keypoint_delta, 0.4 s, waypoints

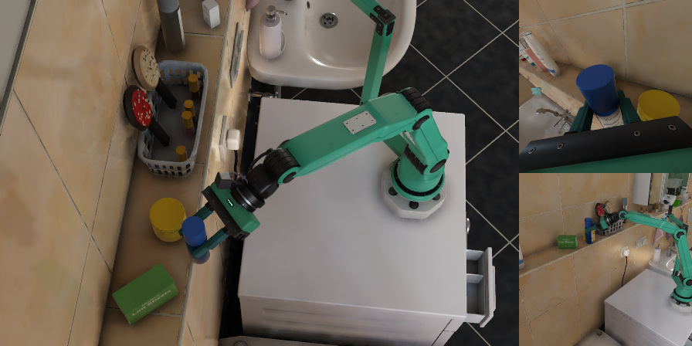R -138 1413 549, -76 40 -51, -56 0 83, 41. Camera 1969, -1 90 44, 100 1 0

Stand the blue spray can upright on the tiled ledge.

R452505498490498509500498503
